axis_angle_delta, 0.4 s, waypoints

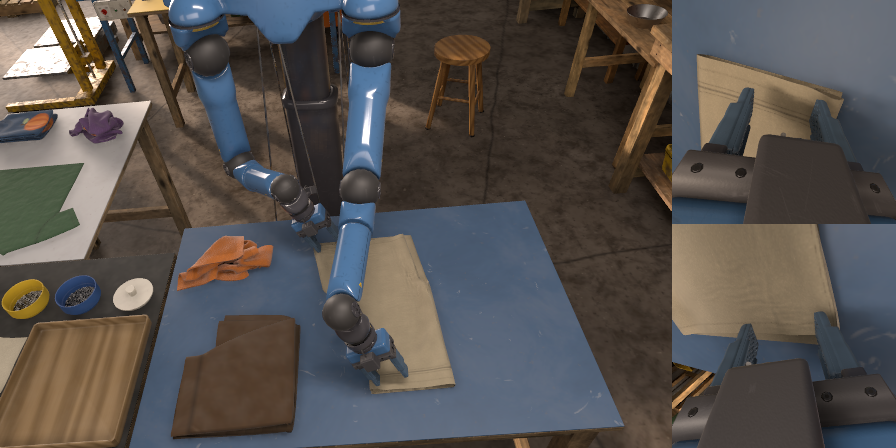R 319 87 859, 3 43 -90, 11 -90 -42, 60. L 720 273 863, 12 44 -89, 13 -90 -43, 60. Base. Camera 1267 293 1911, -69 -13 -71, -10 99 -8

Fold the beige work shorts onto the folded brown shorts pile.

right position: 0.3 -2.2 0.2
left position: 0.3 -2.5 0.2; rotation: -0.94 0.13 0.33 0.1
base: 0.0 0.0 0.0
